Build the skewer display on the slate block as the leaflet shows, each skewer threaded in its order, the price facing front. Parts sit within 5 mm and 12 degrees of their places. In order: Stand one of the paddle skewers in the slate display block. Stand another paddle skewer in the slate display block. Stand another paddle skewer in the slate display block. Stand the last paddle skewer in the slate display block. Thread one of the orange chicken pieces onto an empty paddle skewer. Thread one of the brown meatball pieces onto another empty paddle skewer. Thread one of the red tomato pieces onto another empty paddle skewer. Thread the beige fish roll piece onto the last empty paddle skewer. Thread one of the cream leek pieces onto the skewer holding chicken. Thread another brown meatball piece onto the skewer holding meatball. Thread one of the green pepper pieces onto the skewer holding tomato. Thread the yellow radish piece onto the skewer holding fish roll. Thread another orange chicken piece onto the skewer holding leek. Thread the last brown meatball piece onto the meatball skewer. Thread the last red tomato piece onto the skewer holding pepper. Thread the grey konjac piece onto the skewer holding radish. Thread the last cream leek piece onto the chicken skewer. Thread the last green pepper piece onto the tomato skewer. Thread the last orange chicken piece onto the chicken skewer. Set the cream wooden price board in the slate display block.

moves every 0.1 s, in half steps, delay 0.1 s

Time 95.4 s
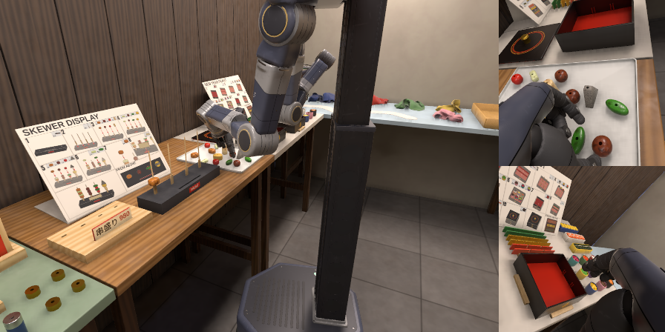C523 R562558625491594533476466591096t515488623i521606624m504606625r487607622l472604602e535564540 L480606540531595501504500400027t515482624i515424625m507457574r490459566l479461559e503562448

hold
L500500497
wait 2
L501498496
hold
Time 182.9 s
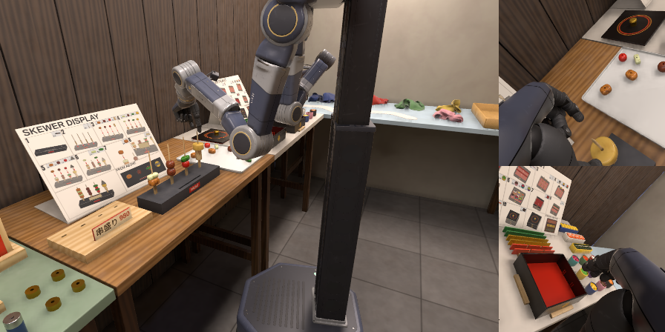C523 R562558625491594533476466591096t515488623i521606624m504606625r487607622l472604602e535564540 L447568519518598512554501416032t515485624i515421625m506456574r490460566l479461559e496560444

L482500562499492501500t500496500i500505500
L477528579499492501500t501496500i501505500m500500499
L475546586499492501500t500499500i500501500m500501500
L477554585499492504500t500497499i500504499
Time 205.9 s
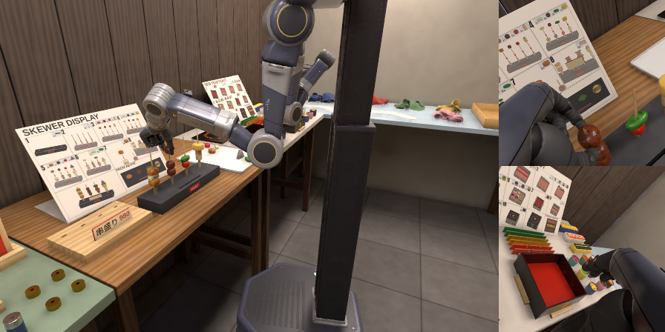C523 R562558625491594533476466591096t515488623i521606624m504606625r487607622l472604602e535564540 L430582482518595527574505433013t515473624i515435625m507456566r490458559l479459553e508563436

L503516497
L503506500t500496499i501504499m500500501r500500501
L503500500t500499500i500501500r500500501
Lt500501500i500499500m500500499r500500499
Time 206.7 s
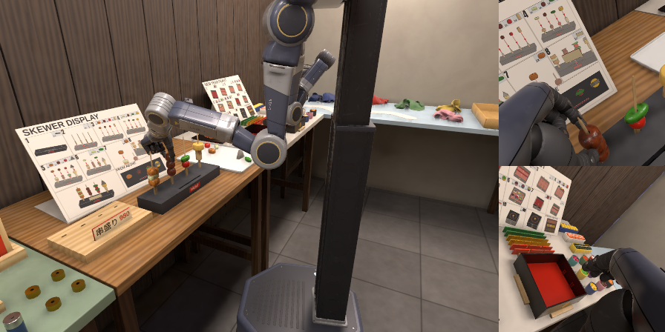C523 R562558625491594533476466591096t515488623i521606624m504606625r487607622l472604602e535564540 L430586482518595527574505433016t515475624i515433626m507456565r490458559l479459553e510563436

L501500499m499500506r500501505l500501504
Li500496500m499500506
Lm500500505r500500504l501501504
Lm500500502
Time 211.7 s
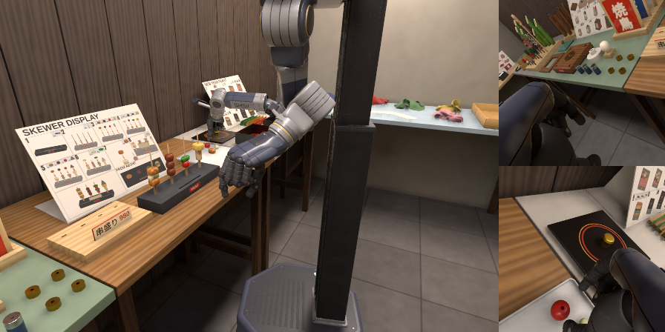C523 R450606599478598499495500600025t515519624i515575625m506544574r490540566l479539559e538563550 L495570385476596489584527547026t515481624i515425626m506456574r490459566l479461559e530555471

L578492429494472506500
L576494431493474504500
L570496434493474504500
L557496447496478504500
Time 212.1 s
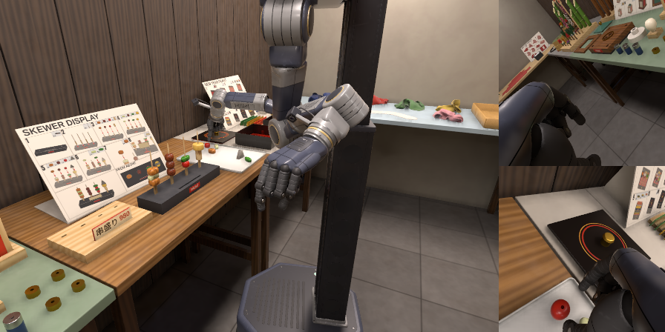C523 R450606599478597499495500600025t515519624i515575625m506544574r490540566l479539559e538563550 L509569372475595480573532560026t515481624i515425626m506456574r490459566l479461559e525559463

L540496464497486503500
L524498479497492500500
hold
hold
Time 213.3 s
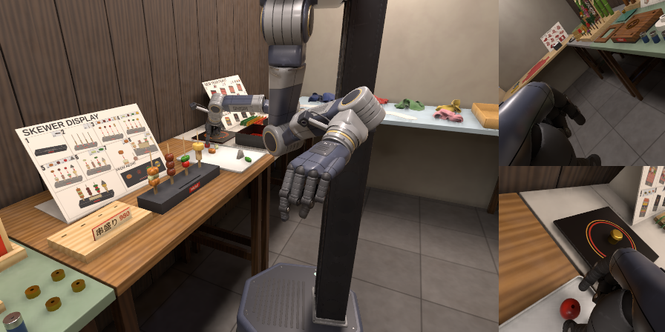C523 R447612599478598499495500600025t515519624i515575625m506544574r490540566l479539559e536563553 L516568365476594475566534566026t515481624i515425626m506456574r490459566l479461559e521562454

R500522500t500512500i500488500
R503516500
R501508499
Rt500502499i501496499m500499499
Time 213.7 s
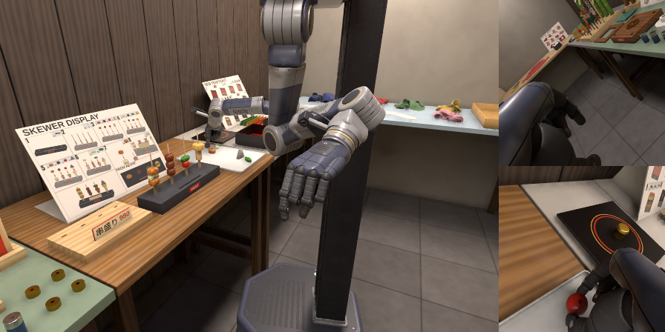C523 R447616599478597499495500600012t515528624i515566626m506544574r490540566l479539559e537563554 L516568365476594475566534566026t515481624i515425626m506456574r490459566l479461559e521562454

Rt501506498i502492497m500500497r500500497l500500498
Rt501509497i502489496
Ri501491497m500500497r500500497l501500497
Rt501511498i501491498m500500497r500500497
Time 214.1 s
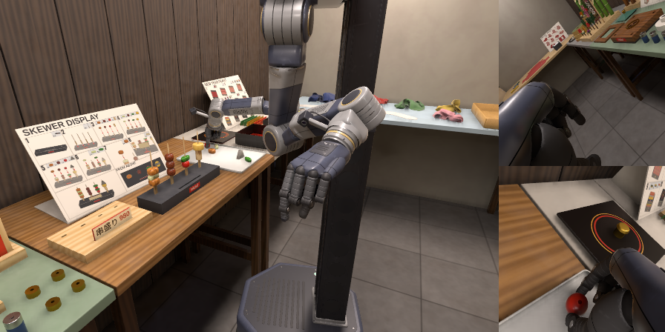C523 R447616599478597499495500600011t515528624i516564625m507544571r490540563l479539557e536563554 L516568365476594475566534566026t515481624i515425626m506456574r490459566l479461559e521562454

Rm500500497r500500497l501501497
Rm500500497r500500497
hold
Ri501490497m500500497r500501497l500500498
hold
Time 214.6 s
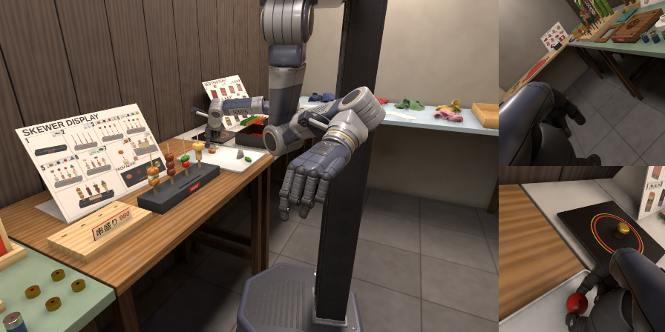C523 R447616599478597499495500600011t515528624i516565625m507544567r490540560l479540554e537563554 L516568364476594476566534566026t515481624i515425626m506456574r490459566l479461559e521562454

Rm500500497l500501498
hold
R501488501m500501498r499501499l500501499
R501474499
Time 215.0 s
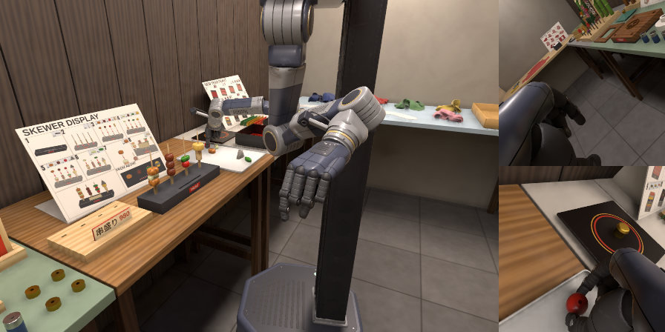C523 R447616599478598499495500600011t515528624i515564625m507544564r491541557l479541552e537563554 L516568364476594475566534566026t515481624i515425626m506456574r490459566l479461559e521562454

R500456494500498500500
R502444487500494500500r500501499l500501499
R500436466500484500500
R498436441500474500500
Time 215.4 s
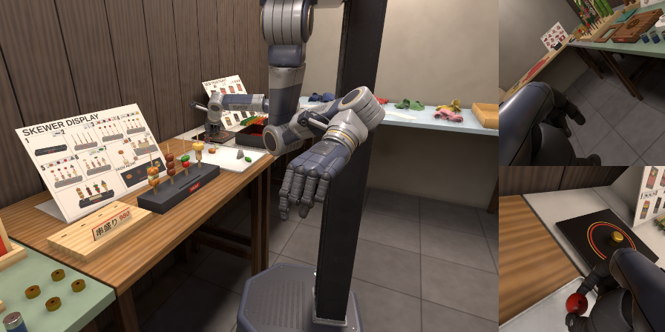C523 R447606597478597498492500600012t515528624i515564625m507545563r490542556l478542551e538563552 L516568365476594475566535566026t515481624i515425626m506456574r490459566l479461559e521562454

R498440421500470500500
R498446412500470500500
R497452411500472500500
R497456411499474501500
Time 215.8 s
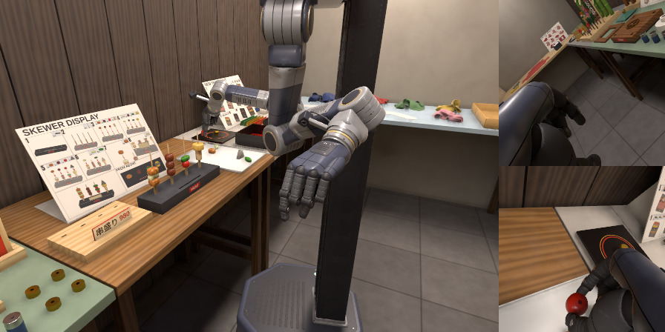C523 R446593580479598494470500595012t515528624i515564625m507545563r490542556l478542551e540564544 L516568364476594475566534566026t515481624i515425626m506456574r490459566l479461559e521562454

R497456408499472501500
R495454409500472500500
R495454409500472500500
R495456409500472500500e481500538
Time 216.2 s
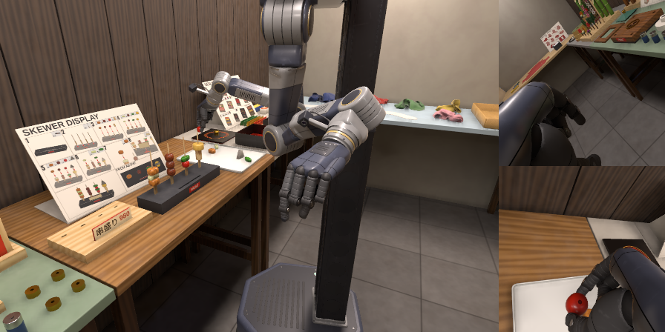C523 R445584562480597490454499589012t515528624i515564625m507545563r490542556l478542551e541564542 L516568364476594475566534566026t515481624i515425626m506456574r490459566l479461559e521562454

R497456408499472499500e468496553
R498456412499472499500e453492560
R495456409497470500500
R497460408499470501500
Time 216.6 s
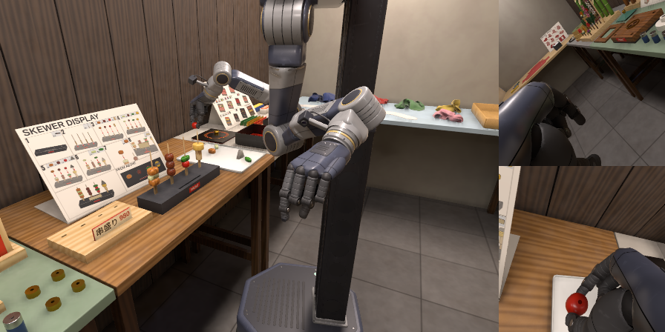C523 R444575542483598486436500577012t515528624i515564625m507545563r490542556l478542551e535563552 L516568364476594475566534566026t515481624i515425626m506456574r490459566l479461559e521562454

R497466405500470500500
R498472404499470499500
R500480408499470499500e435480511
R501490418500472500500e448482504
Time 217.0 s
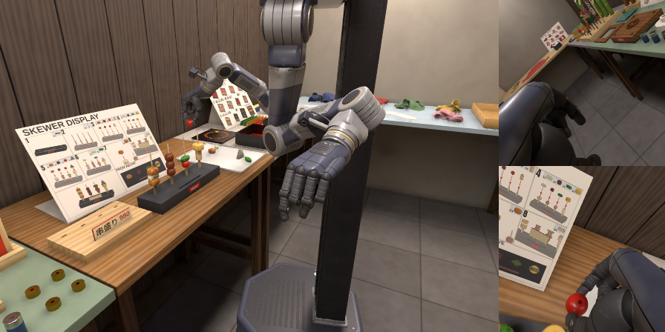C523 R443567521486597482420500560012t515528624i515564625m507545563r490542556l478542551e520560560 L516568364476594475566534566026t515481624i515425626m506456574r490459566l479461559e521562454

R502494442499480501500e466488500
R502496465497488500500
R502498484
hold
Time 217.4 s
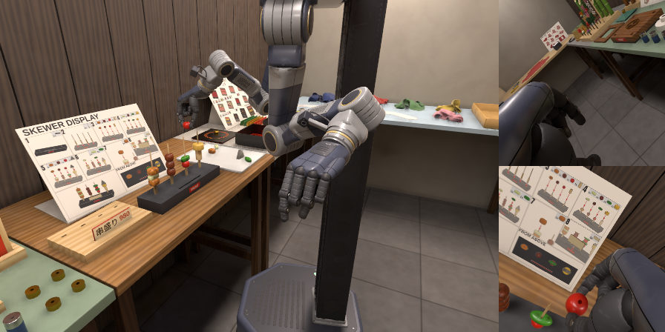C523 R443566507490597480412500547012t515528624i515564625m507545563r490542556l478542551e510556560 L516568364476594476566534566026t515481624i515425626m506456574r490459566l479461559e521562454

hold
R504498501
hold
R501500499
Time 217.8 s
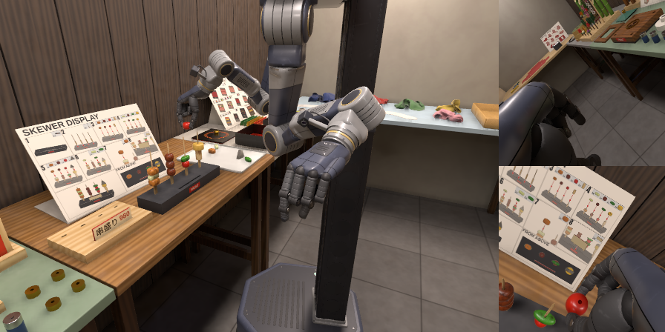C523 R443566507490597480412500547012t515528624i515564625m507545563r490542556l478542551e511557560 L516568364476594476566534566026t515481624i515425626m506456574r490459566l479461559e521562454

R497502494500500497500
R493502487499500496500
R489504480499500493500
R487504479499500493500
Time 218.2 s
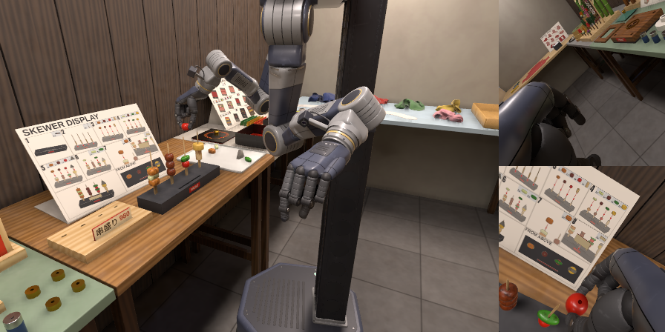C523 R441567504493598479412504547012t515528624i515564625m507545563r490542556l478542551e507555559 L516568364476594475566534566026t515481624i515425626m506456574r490459566l479461559e521562454

R492504483497500494500
R497504491
R500506497500500500500t501511497i502491498r500501500
R503508500
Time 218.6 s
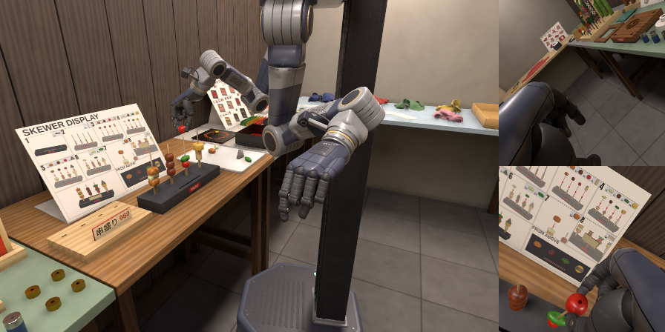C523 R440568501496598478412507547012t515528624i515564625m507545563r490543556l478542551e504554558 L516568364476594476566534566026t515481624i515425626m506456574r490459566l479461559e521562454

R503510500
R501510501
R501512501
R503514500
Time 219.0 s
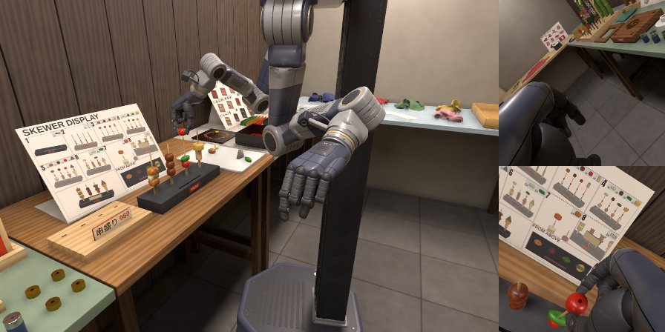C523 R440571501496598479412506547011t515529624i516565625m507545563r490543556l478542551e506555557 L516568364476594476566534566026t515481624i515425626m506456574r490459566l479461559e521562454

R503516500
R501518501
R503520500
R503526500
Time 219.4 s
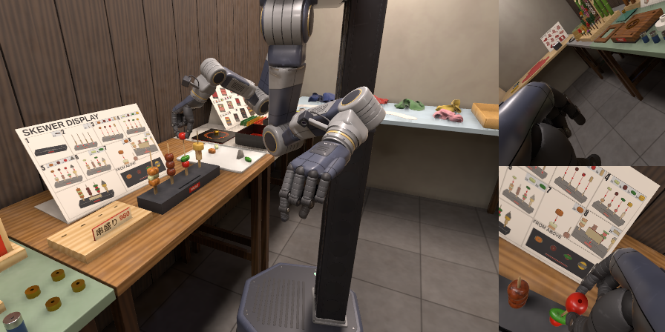C523 R440575501496598479412506547011t515529624i516565625m507545563r490543556l478542551e508556557 L516568364476594476566534566026t515481624i515425626m506456574r490459566l479461559e521562454

R501536501
R503544503e524508502
R503546500
R503540500
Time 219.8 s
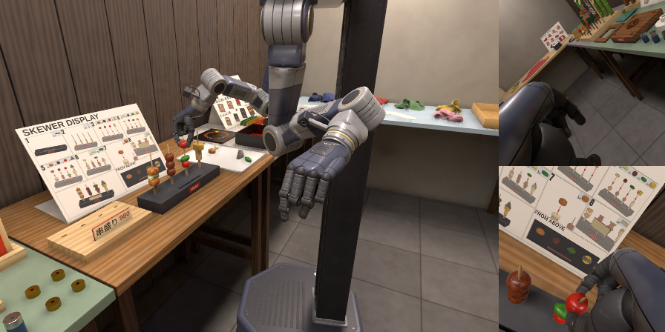C523 R440584501496598479412507547011t515529624i516565625m507545563r490543556l478542551e514558557 L516568364476594476566534566026t515481624i515425626m506456574r490459566l479461559e521562454

R503530500
R503520500t501505499i500495499
R503508500500500500500t500501500i500499500
R501502501t500498500i500501500
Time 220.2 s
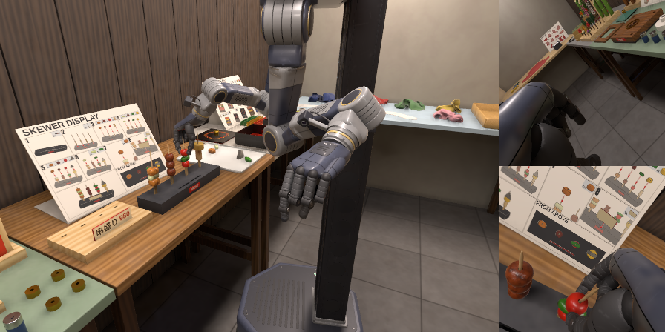C523 R440589501496598479412507547012t516528624i516566626m507545563r490543556l478542551e516559557 L516568364476594476566534566026t515481624i515425626m506456574r490459566l479461559e521562454

R501500501t500497500i501503500
Rt500496500i500504500
Rt500494500i500506500m500499503r500499502l500499501
Ri499505500m500499507r500500504l501497503
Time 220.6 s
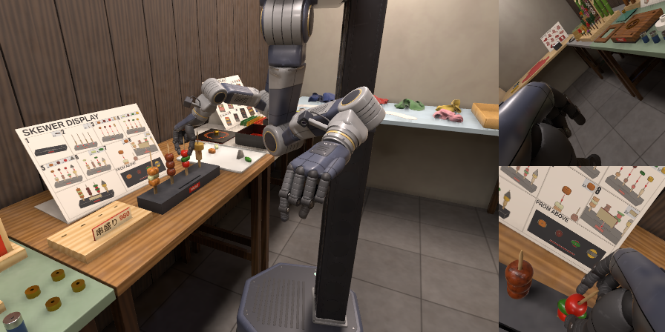C523 R440589501496598479412507547019t515524624i516570626m507545564r490543556l478542551e516559557 L516568364476594476566534566026t515481624i515425626m506456574r490459566l479461559e521562454

Rm500498507r500499504l500499504
Rt500498500m499500506l500499503
Rm499500504r500497504l500499505
Rm500500503r500498504
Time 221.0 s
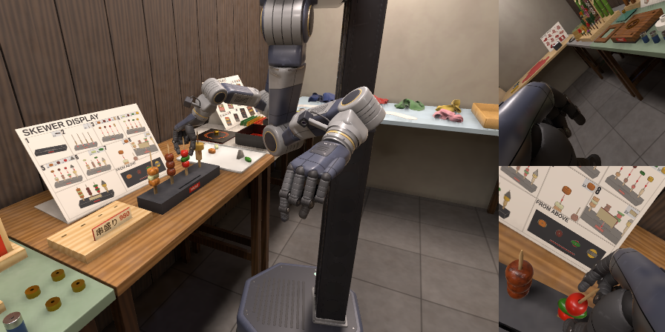C523 R440589501496598479412507547023t515520624i515573626m506543572r490541561l478539556e516559557 L516568364476594476566534566026t515481624i515425626m506456574r490459566l479461559e521562454

R504490501m500500502r500499505l501500504
R504476504r500500502
R504454504r500500502
R503434503
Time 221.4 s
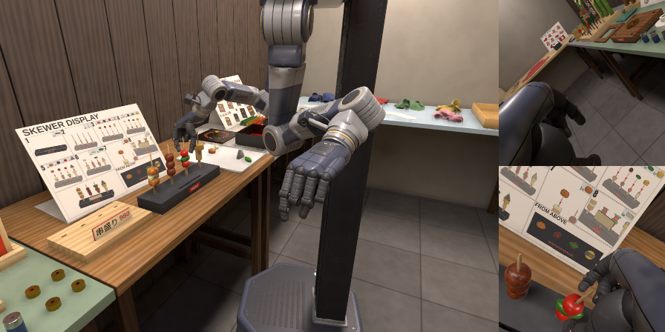C523 R440584502496598479412507547024t515520624i515574626m506543574r490540566l479539560e515559557 L516568364476594476566534566026t515481624i515425626m506456574r490459566l479461559e521562454

R501444501
R501474501e500504483
Re524516468
Re527516468
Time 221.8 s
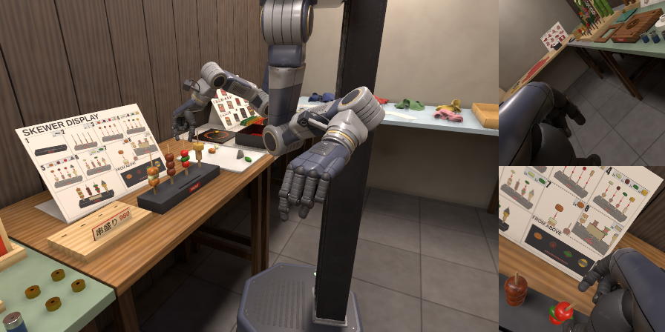C523 R440577502496598478412507547024t515520624i515574626m506543574r490540566l479539560e514559554 L516568364476594476566534566026t515481624i515425626m506456574r490459566l479461559e521562454

Re523512472
Re521510473
R503490503t500505500i500495500e512506477
R506456506e486496489
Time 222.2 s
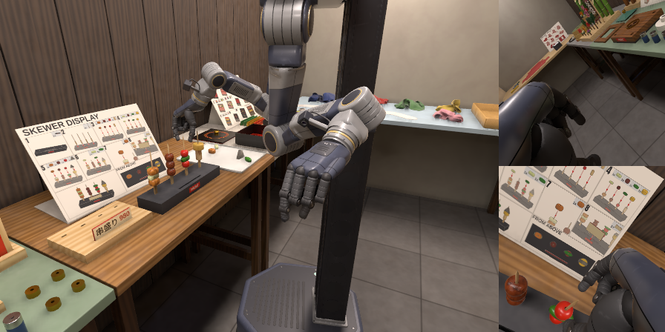C523 R440576502496598479412507547022t515521624i515573626m506543574r490540566l479539560e517561548 L516568364476594476566534566026t515481624i515425626m506456574r490459566l479461559e521562454

R513430516t500502500i500497500
R532442539501502501500t500506499i500493499m500500499r500500498l500500499
R552472561500504503500t499500500i500498500m500500501r499500500l500499500
R563502576500504503500t499500500i499500500m500500501
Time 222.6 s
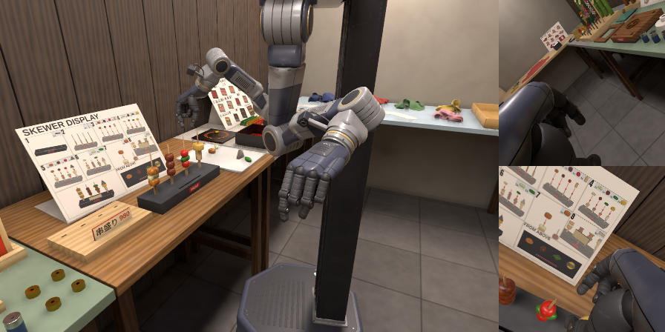C523 R446565510494598479412506548014t515526624i515566625m506543573r490540565l479539559e521562548 L516568364476594476567534566026t515481624i515425626m506456574r490459566l479461559e521562454

R568520581501504501500r500500501
R568532581501504501500i500501500
R566538578l500501500
R564540577503502503500
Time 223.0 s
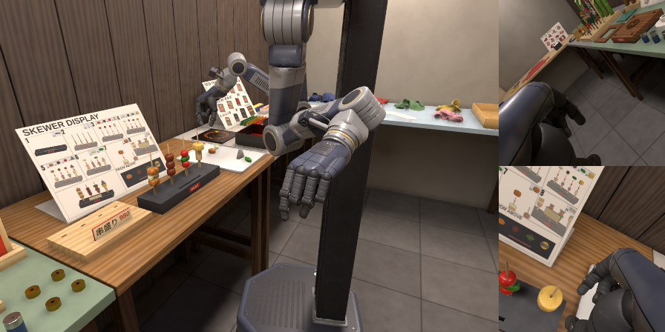C523 R459570525493597479413505550016t515525624i515568626m506543574r490540566l479538560e544564541 L516568364476594475566535566026t515481624i515425626m506456574r490459566l479461559e521562454

R566542578501504504500
R566544578
R564546577501504501500
R561548577
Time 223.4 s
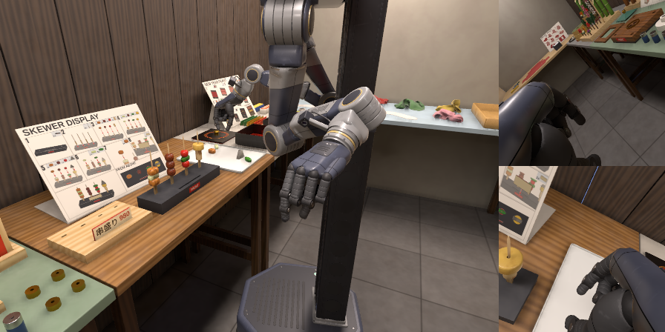C523 R475581544491597479415503552016t515525624i515568626m506543574r490540566l478539560e575551522 L516568364476594476566534566026t515481624i515425626m506456574r490459566l479461559e521562454

R561550577501504501500
R561554574503504503500
R557560567503504503500
R545570554
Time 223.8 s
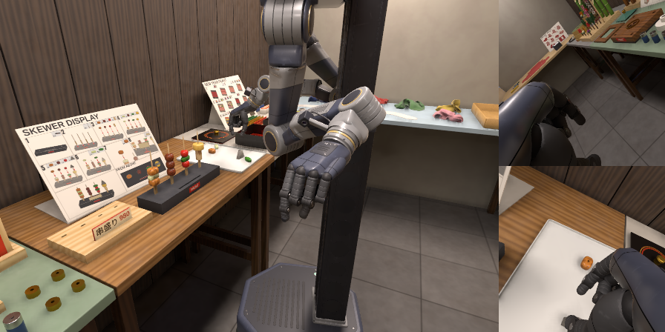C523 R486591558489597481416501554016t515525624i515568626m506543574r490540566l478539560e581545517 L516568364476594476566534566026t515481624i515425626m506456574r490459566l479461559e521562454

R531570537501502501500
R515554519
R506534506500502500500
R500516500
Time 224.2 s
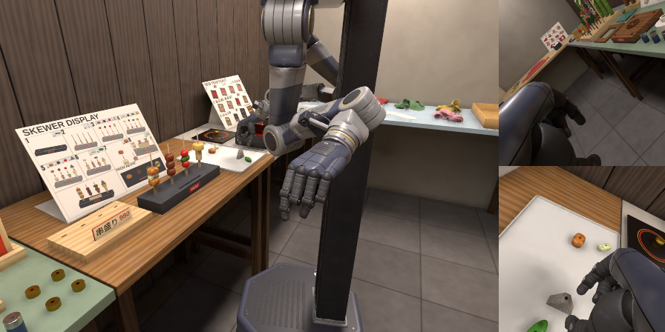C523 R492604565488597481417500555016t515525624i515568626m506543574r490540566l478539560e584543519 L516568364476594476566535566026t515481624i515425626m506456574r490459566l479461559e521562454

hold
hold
hold
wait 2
R497500500
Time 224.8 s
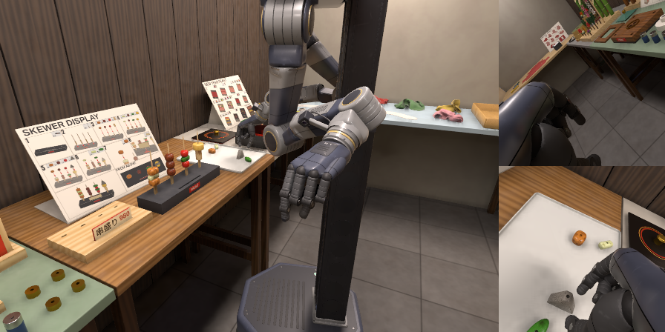C523 R492605565488597481417500555016t515525624i515568626m506543574r490540566l478539560e584543519 L516568364476594476566535566026t515481624i515425626m506456574r490459566l479461559e521562454

hold
hold
R492504500500498500500
R482510498500496500500
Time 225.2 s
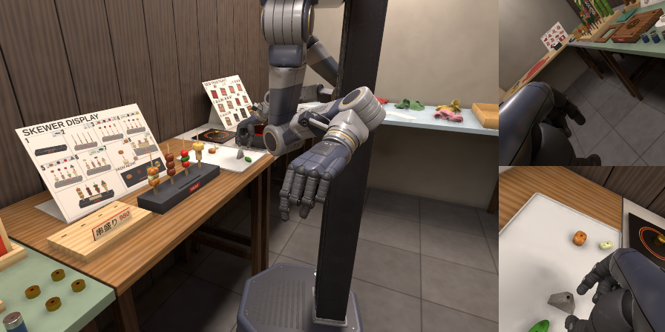C523 R491605565488597481417500555016t515525624i515568626m506543574r490540566l478539560e584544519 L516568364476594476566535566026t515481624i515425626m506456574r490459566l479461559e521562454

R480518497500496500500
R483524497
R490528498501498501500
R497530500t501504500i500496500
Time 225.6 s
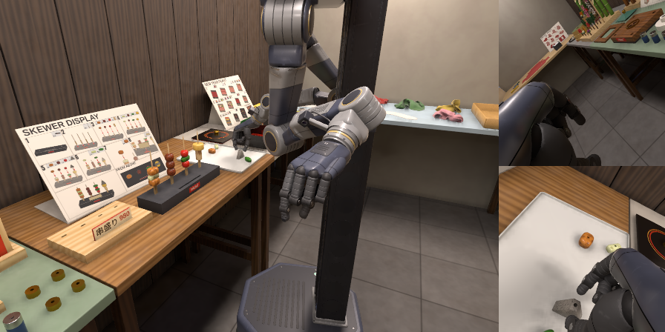C523 R487610565488597481415500553016t515525624i515568626m506543574r490540566l478539560e581547521 L516568364476594476566534566026t515481624i515425626m506456574r490459566l479461559e521562454

R500526500500500500500i500495500
R501520501t500504500i500495500
R500512500t500504500i500494500
Ri500494500
